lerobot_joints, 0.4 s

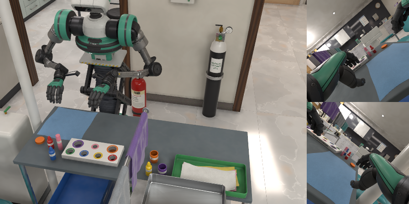R joints 6 40 -34 132 -22 -49 56, 482 -105 89, 61 11 -79, 77 14 62, 54, tips 15 12 124, 21 81 126, 4 81 126, -13 82 122, -28 84 110. L joints -2 29 -25 132 -19 -45 41, 481 109 88, 61 -10 -79, -77 15 -62, 54, tips 15 -12 125, 21 -82 125, 4 -82 126, -13 -82 122, -28 -84 109. Torso joints 258. Base. Camera 1760 687 1115, -79 -15 -59, -19 98 1
{"right_j1.pos": 6.4, "right_j2.pos": 39.7, "right_j3.pos": -34.2, "right_j4.pos": 131.7, "right_j5.pos": -22.2, "right_j6.pos": -49.1, "right_j7.pos": 55.7, "right_grip.pos": 57, "right_thumb_x.pos": 14.7, "right_thumb_y.pos": 11.9, "right_thumb_z.pos": 124.3, "right_index_x.pos": 21.3, "right_index_y.pos": 81.4, "right_index_z.pos": 125.6, "right_middle_x.pos": 3.7, "right_middle_y.pos": 81.3, "right_middle_z.pos": 125.6, "right_ring_x.pos": -13.0, "right_ring_y.pos": 81.6, "right_ring_z.pos": 122.0, "right_little_x.pos": -27.7, "right_little_y.pos": 84.3, "right_little_z.pos": 109.5, "left_j1.pos": -2.0, "left_j2.pos": 29.5, "left_j3.pos": -25.2, "left_j4.pos": 131.9, "left_j5.pos": -19.2, "left_j6.pos": -44.6, "left_j7.pos": 41.1, "left_grip.pos": 57, "left_thumb_x.pos": 14.6, "left_thumb_y.pos": -12.4, "left_thumb_z.pos": 124.5, "left_index_x.pos": 21.2, "left_index_y.pos": -81.7, "left_index_z.pos": 125.1, "left_middle_x.pos": 3.8, "left_middle_y.pos": -81.8, "left_middle_z.pos": 125.5, "left_ring_x.pos": -12.7, "left_ring_y.pos": -82.0, "left_ring_z.pos": 121.7, "left_little_x.pos": -27.5, "left_little_y.pos": -84.0, "left_little_z.pos": 108.8, "t1.pos": 258.5, "forward.pos": 0.0, "left.pos": 0.0, "turn_left.pos": 0.0}

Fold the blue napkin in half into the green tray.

{"right_j1.pos": 6.6, "right_j2.pos": 39.5, "right_j3.pos": -34.4, "right_j4.pos": 131.6, "right_j5.pos": -22.3, "right_j6.pos": -49.3, "right_j7.pos": 55.5, "right_grip.pos": 57, "right_thumb_x.pos": 14.9, "right_thumb_y.pos": 12.1, "right_thumb_z.pos": 124.3, "right_index_x.pos": 21.3, "right_index_y.pos": 81.6, "right_index_z.pos": 125.6, "right_middle_x.pos": 3.7, "right_middle_y.pos": 81.5, "right_middle_z.pos": 125.7, "right_ring_x.pos": -13.0, "right_ring_y.pos": 81.8, "right_ring_z.pos": 122.0, "right_little_x.pos": -27.6, "right_little_y.pos": 84.3, "right_little_z.pos": 109.5, "left_j1.pos": -2.1, "left_j2.pos": 29.7, "left_j3.pos": -25.0, "left_j4.pos": 131.9, "left_j5.pos": -19.0, "left_j6.pos": -44.4, "left_j7.pos": 41.2, "left_grip.pos": 57, "left_thumb_x.pos": 14.7, "left_thumb_y.pos": -12.1, "left_thumb_z.pos": 124.5, "left_index_x.pos": 21.2, "left_index_y.pos": -81.1, "left_index_z.pos": 125.1, "left_middle_x.pos": 3.9, "left_middle_y.pos": -81.9, "left_middle_z.pos": 125.5, "left_ring_x.pos": -12.6, "left_ring_y.pos": -82.2, "left_ring_z.pos": 121.7, "left_little_x.pos": -27.5, "left_little_y.pos": -84.2, "left_little_z.pos": 108.8, "t1.pos": 258.5, "forward.pos": -1.6, "left.pos": -21.2, "turn_left.pos": 0.0}
